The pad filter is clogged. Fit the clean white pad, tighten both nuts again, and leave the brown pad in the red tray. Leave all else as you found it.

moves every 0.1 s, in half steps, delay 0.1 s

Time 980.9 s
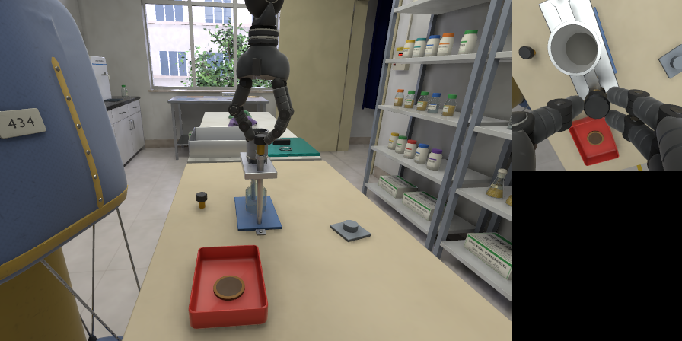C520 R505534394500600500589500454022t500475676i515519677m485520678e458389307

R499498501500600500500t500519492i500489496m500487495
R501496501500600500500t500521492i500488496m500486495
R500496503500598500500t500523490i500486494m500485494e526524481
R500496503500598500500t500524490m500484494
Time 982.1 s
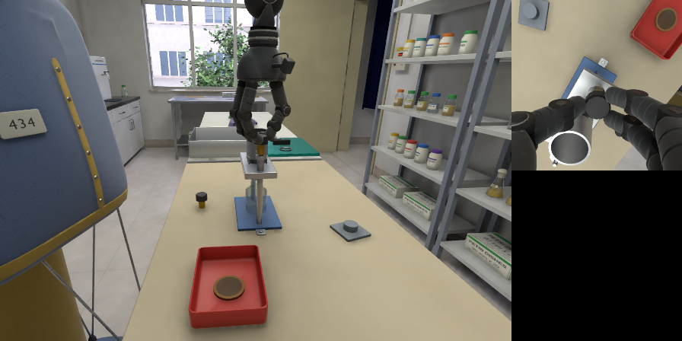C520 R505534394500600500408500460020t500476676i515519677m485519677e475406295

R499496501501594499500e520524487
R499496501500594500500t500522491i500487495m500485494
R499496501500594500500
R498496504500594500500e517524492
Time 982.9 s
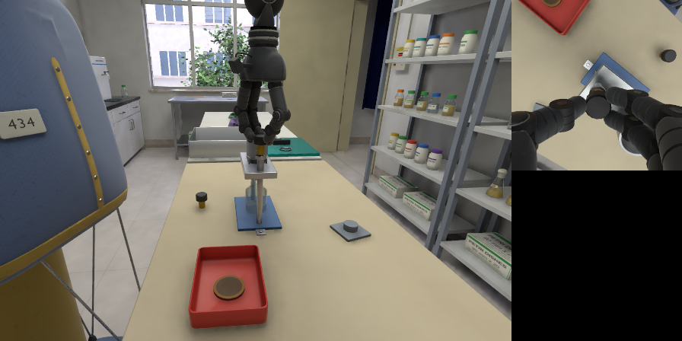C520 R505534394500600500449500586020t500477676i515519677m485520677e483416290

R500496503499594499500
R501496504499594499500t500520491e514522495
R501496504501594499500
R501496504501594499500e515522492
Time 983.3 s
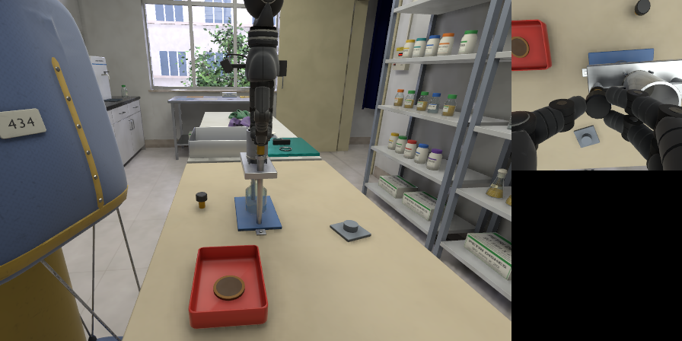C520 R504534394500600500519500598020t500477676i515519677m485519677e487422289

R501496504500594500500
R501496504500594500500t500522491i500486495m500484494e513520496
R503496503500570500500
R503496503500532500500
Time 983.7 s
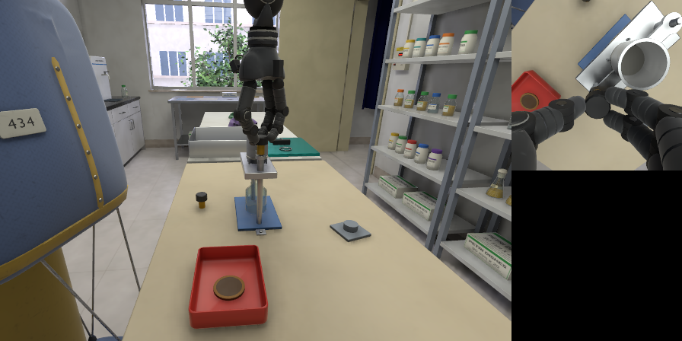C520 R504535394500600500574500567020t500476676i515519677m485519677e490426288

hold
hold
R503488503t500516494i500491497m500490496e489484502
R501482501499496499500t500505498i500497499m500497499e479468503
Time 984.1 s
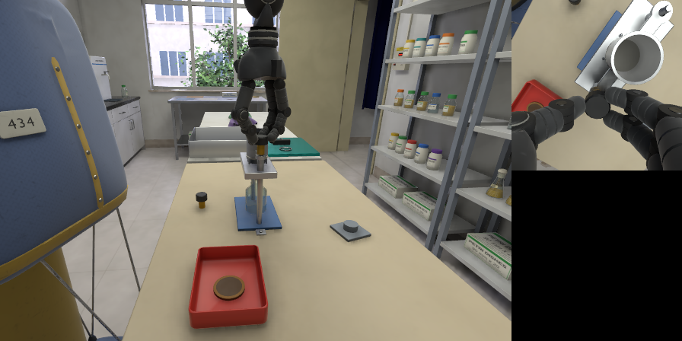C520 R504534394499600500577500564020t500476676i515519677m485519677e489425288

R500478503499484499500t500499500i500501500m500501500e471456504
R500474503499468499500t500498500i500502500m500502500e471458504
R500482503500440500500t500497500i500504500m500505500e479470503
R500496503500414500500i500506500m500507500e484478503
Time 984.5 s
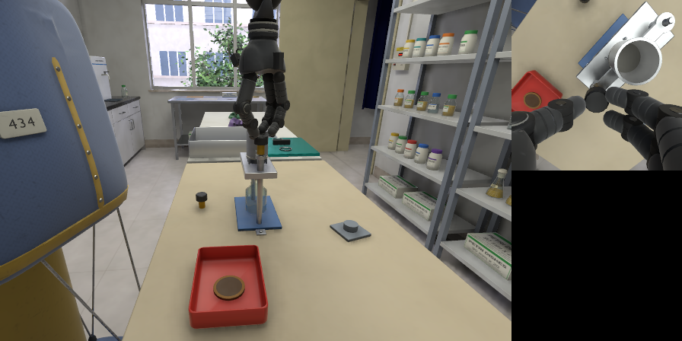C520 R505531394500600500558500582024t500474676i515521677m485521677e484417290

R500500503500404500500t500497500i500506501m500506501
R497500503500402500500e484480506
R497498503500402500500i500503501m500503501
R497496503499404499500
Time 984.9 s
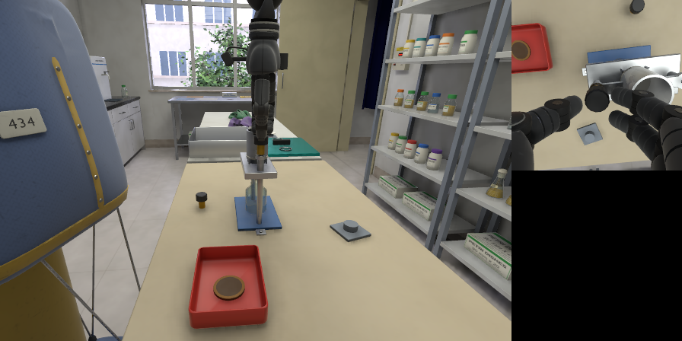C520 R505531394500600500487500599032t500471676i515526678m485526678e480412291

R499498501499406499500
R498498504500410500500
R497498503500414500500
R499500501500410500500
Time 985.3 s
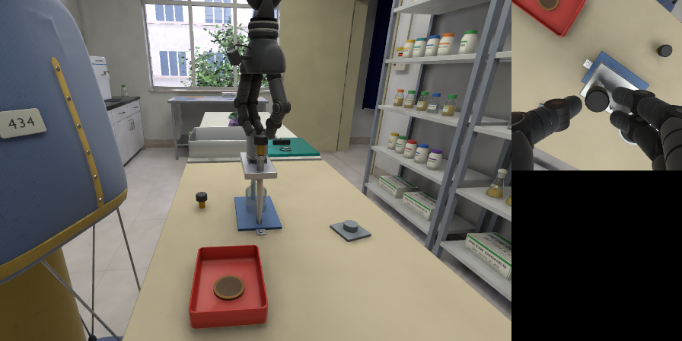C520 R505531394500600500427500568033t500471676i515527678m485527678e477408292

R499498501497406500500
R498498504497404500500e481476515
R498498504500402500500
R499498501500404500500e480478508
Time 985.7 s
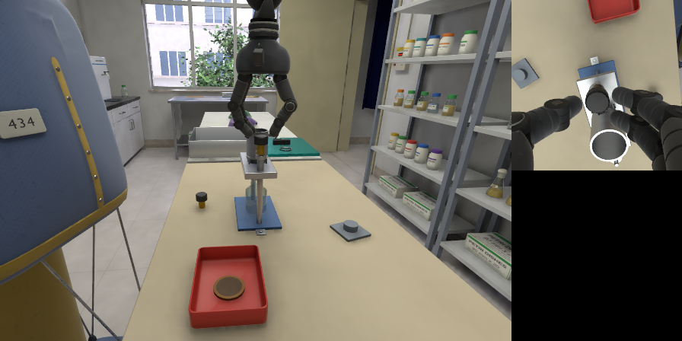C520 R505531395500600500400500501033t500471676i515527678m485527678e473404295

R499498501500404500500
R497498503500404500500e478476515
R497498503500404500500
R499498501499402499500
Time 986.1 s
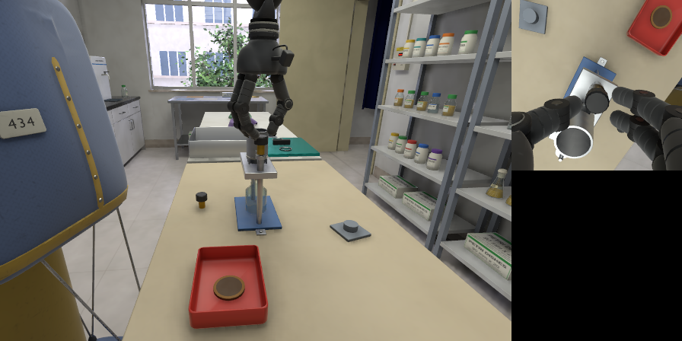C520 R505531394500600500425500433033t500471676i515527678m485527678e468398298

R500498503499402499500e477478516
R498498504500404500500
R498498504500404500500e475478517
R499498501500404500500
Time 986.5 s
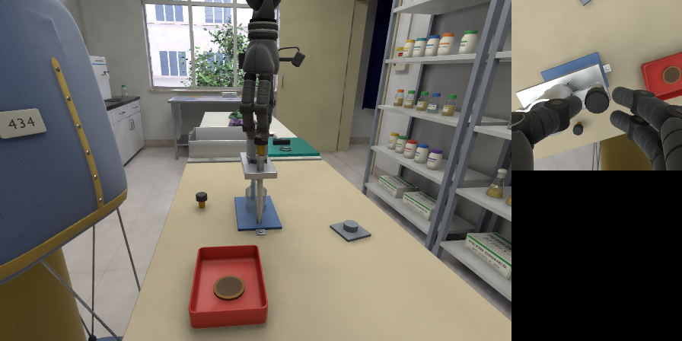C520 R505531394500600500491500400033t500471676i515527678m485527678e462393302

R499496501500404500500
R499498501500404500500e476478521
R499498501499404501500
R498498504500402500500
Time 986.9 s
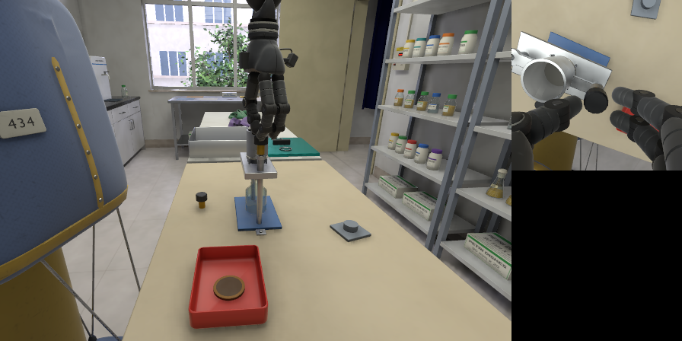C520 R505531394500600500560500420033t500471676i515527678m485527678e456387307

R500500503500402500500e473482524
R499498501500404500500
R497498503500414500500
R499498501500448500500
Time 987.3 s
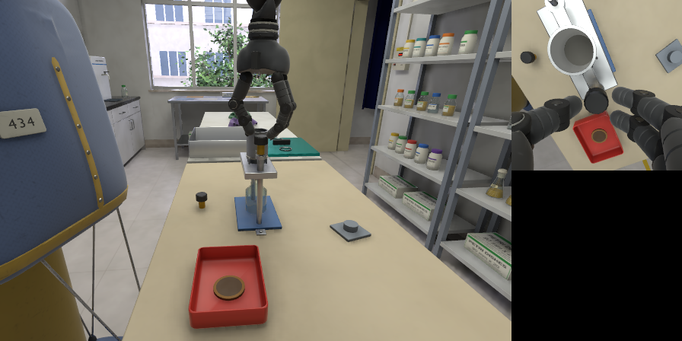C520 R505531394500600500598500479033t500471676i515527678m485527678e450383312

hold
hold
hold
R497508503t500504500i500495500m500495500
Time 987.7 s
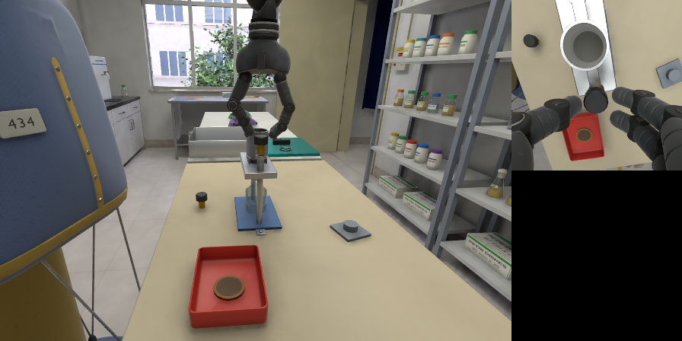C520 R505531394500600500599500487033t500471676i515527678m485527678e450383313

R497516503
R500512503i500495500
R500506503t500499500i500495500m500495500
R499502501499504499500t500502500i500499500m500499500
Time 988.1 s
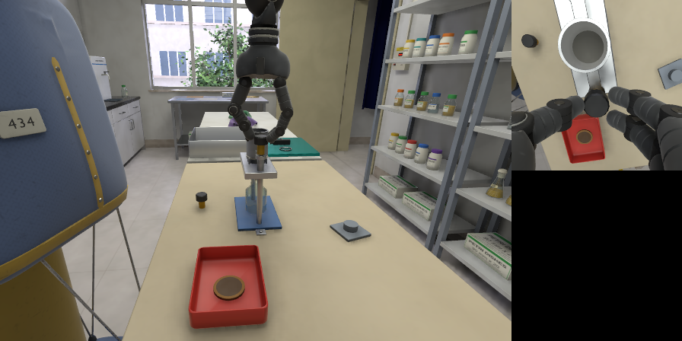C520 R505533394500600500599500486026t500474676i515522678m485522678e452384313

R499500501499514499500t500511497i500493498m500493498
R500498503500546500500t500521493i500487495m500487495e513508491
R500498503500580500500t500526489i500482492m500482493
R500498503500596500500t500524490i500483493m500485494
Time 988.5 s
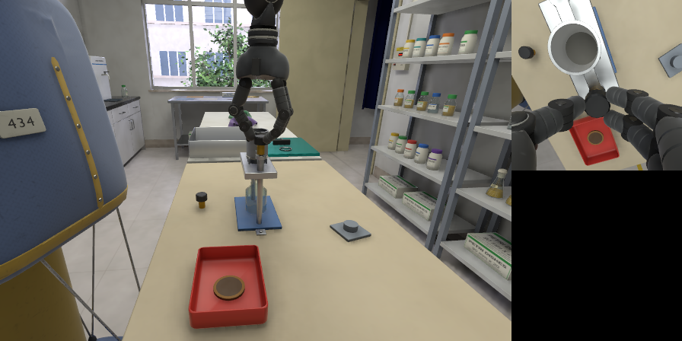C520 R504534394500600500589500454020t500476676i515520677m485519677e454386311

R501498501501600499500t500524490i500482493m500484494e530524473
R501498501500600497500t500523491i500483494m500485495
R501498501499602499500t500522491i500484494m500486495
R501498501500602500500e531526477
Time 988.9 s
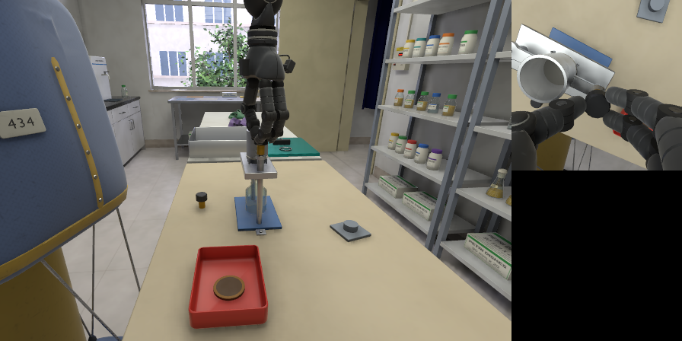C520 R505534394500600500533500406020t500476676i515519677m485519677e461391305

R501498501500600500500t500521491i500485494m500487495
R501498501500600500500t500520492
R501498501500600500500e526526481
R500498500499600499500
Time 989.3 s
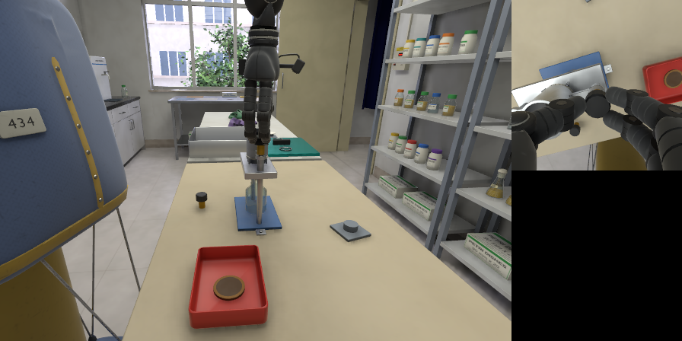C520 R505534394500600500459500409020t500476676i515519677m485519677e467396301

R499496501499600499500
R500498500500600500500e526526481
R500498500500598500500
R499496501499596499500
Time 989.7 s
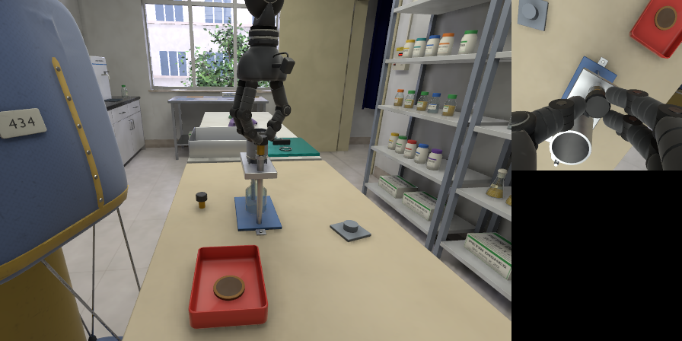C520 R505534394500600500408500461020t500476676i515519677m485519677e472402297

R499496501500596500500e522526485
R499498501500594500500
R499496501500586500500
R499496501500564500500
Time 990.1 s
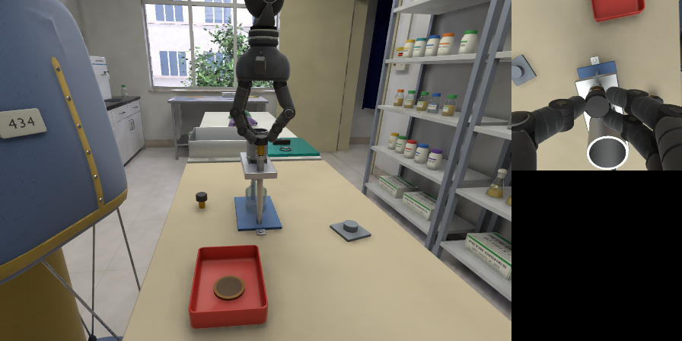C520 R505534394500600500405500530020t500476676i515519677m485519677e477408294

R500496503499542499500e507508499
R500496503499532499500
R497496503500530500500
R499496501500530500500
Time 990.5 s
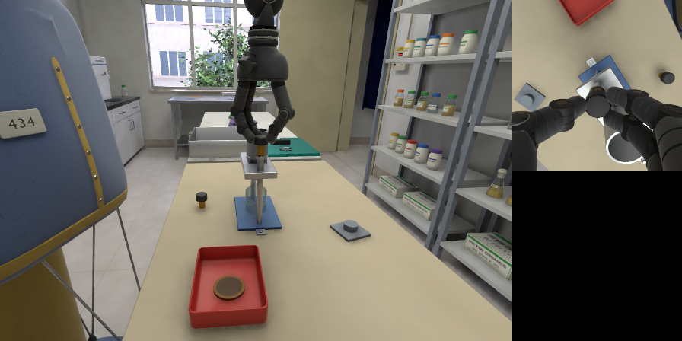C520 R505534394500600500417500556020t500477676i515520677m485519677e478410293

R500496503500532500500
R498496504500544500500e507508499
R498496504500568500500
R498496504500588500500
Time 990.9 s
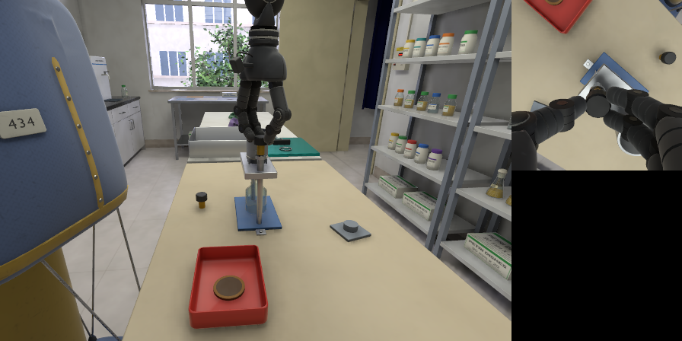C520 R505534394500600500443500583020t500477676i515520677m485519677e481412292

R500496503500594500500e517524492
R500496503500594500500
R498496504499594499500e516522494
R501496504500594500500
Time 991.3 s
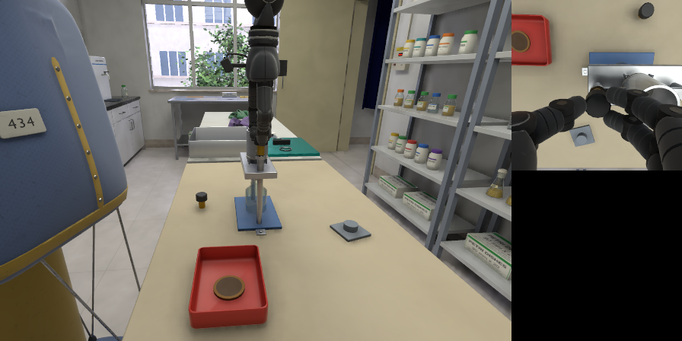C520 R505534394500600500512500599020t500477676i515520677m485519677e484418290

R501496504500596500500e516524494
R501496504501596499500
R501496504501582499500
R503496503500546500500e506508497
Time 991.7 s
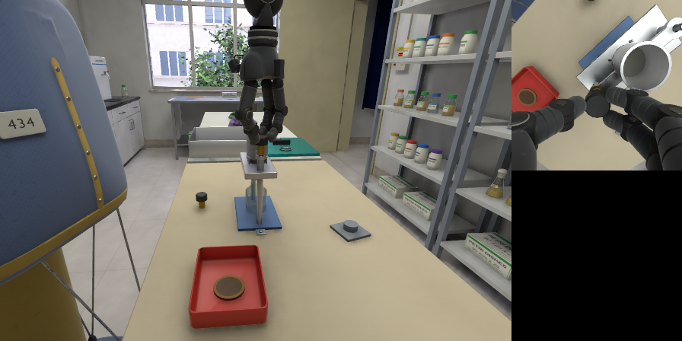C520 R504534394500600500572500569020t500476676i515519677m485519677e488423289

Ri500486495m500488496
hold
hold
R501490504t500513495i500491497m500492497e492488500
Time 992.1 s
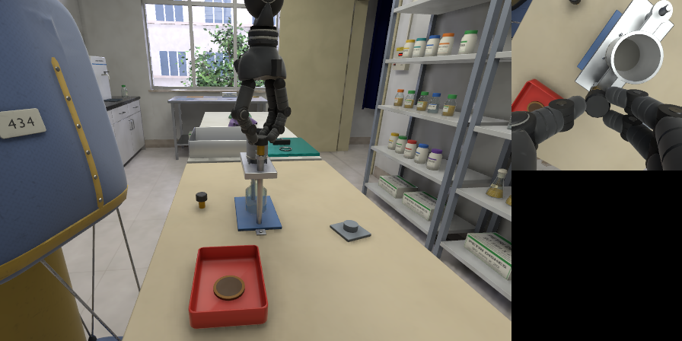C520 R504534394500600500577500564020t500476676i515519677m485518677e488423289

R501484504t500503499i500498499m500498499e481472503
R500480503499486499500t500499500i500501500m500501500e471460504
R500478503499466499500t500498500i500503500m500503500e471462504
R498488504500438500500t500495500i500505500m500506500e479474503
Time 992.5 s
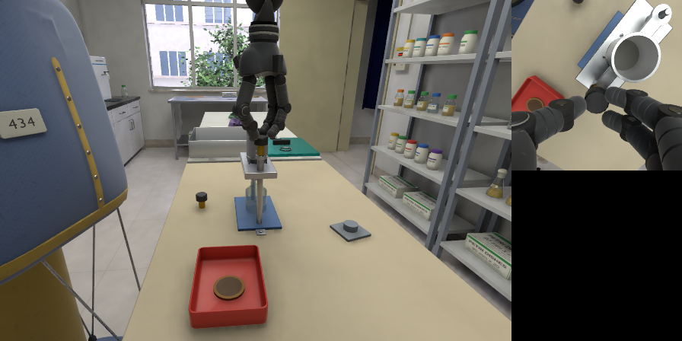C520 R505531394500600500569500573021t500476676i515520677m485518677e483415291

R499496501500414500500i500507501m500508501e484478503
R499498501500408500500
R498498504500412500500m500505501
R499500501500412500500i500502500
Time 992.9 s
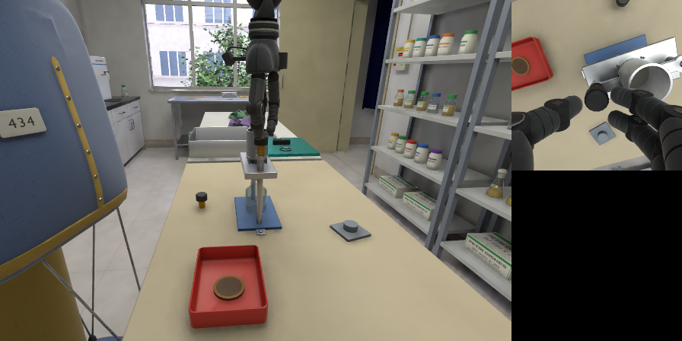C520 R505531394500600500509500600032t500472676i515526678m485526678e479411292

R497498503499408499500
R497498503499406499500i500501500
R498498504499404501500
R500498503499404501500
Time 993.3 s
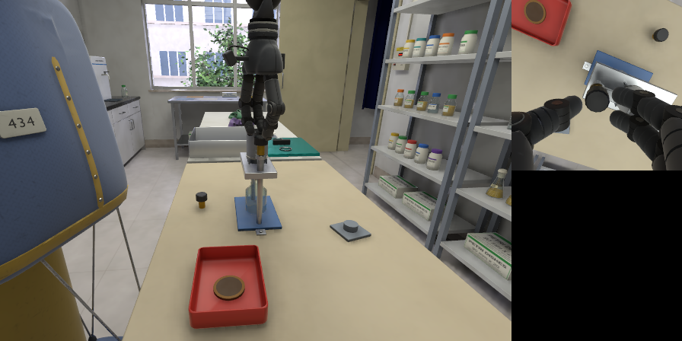C520 R505531394500600500441500581033t500472676i515527678m485527678e477407293

R499498501500404500500e480478510
R497500503500402500500
R497498503499402499500e477476513
R499498501499404499500
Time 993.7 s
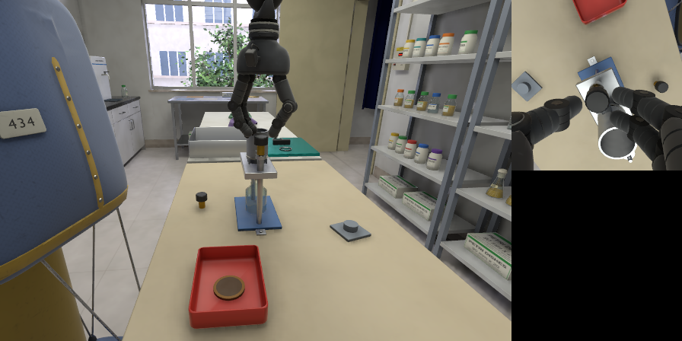C520 R505531394500600500402500520033t500472676i515527678m485527678e472402296

R499496501500404500500e477476513
R500498503500404500500
R498498504500404500500e478476515
R497498503500404500500
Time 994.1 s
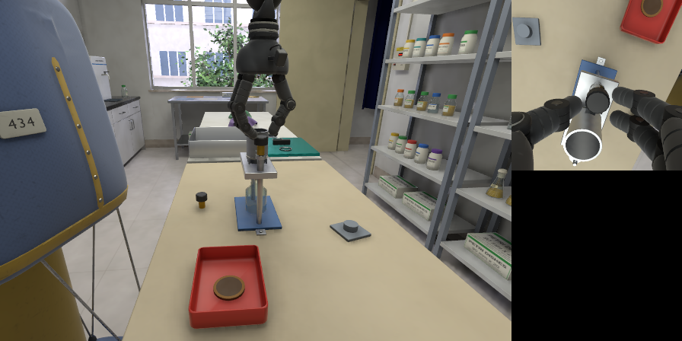C520 R505531394500600500414500449033t500472676i515527678m485527678e466396300

R497498503500402500500
R499498501500402500500e475478520
R500498503500404500500
R499498501499404499500
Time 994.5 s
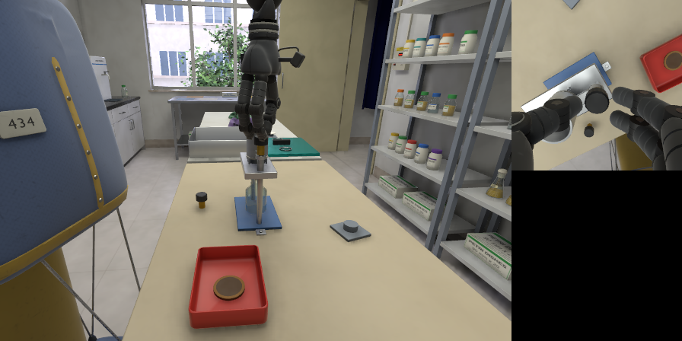C520 R505531394500600500472500404033t500472676i515527678m485527678e460391304

R499498501500404500500e475480523
R497498503500404500500
R498498504500402500500
R500498503500402500500e475482526
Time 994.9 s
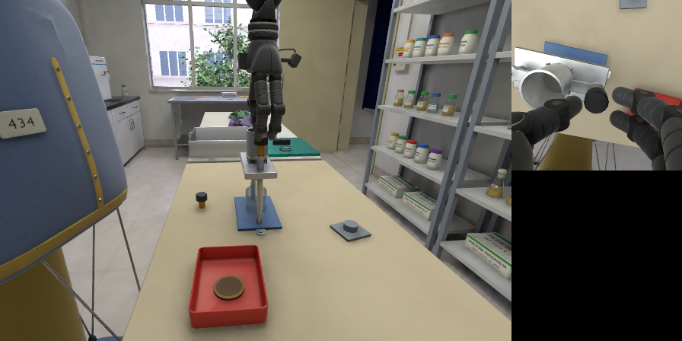C520 R505531394500600500545500411033t500472676i515527678m485527678e454386309

R499498501500404500500
R497498503500404500500
R499498501499404501500
R499498501499412501500e474484531
